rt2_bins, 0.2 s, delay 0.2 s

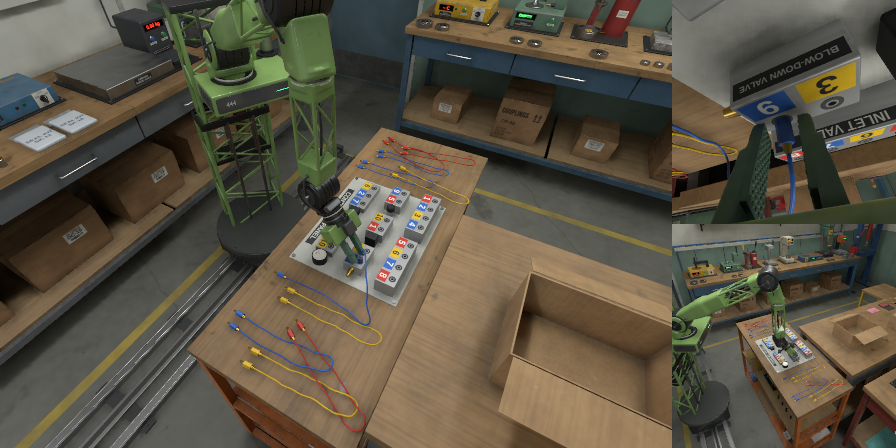R 882 15 52, 58 19 -79, -29 96 2, 26. Base. Camera 1388 -382 883, -58 36 -73, 54 84 0

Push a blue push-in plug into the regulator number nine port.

0 118 124 147 105 153 137 191 128 128 128
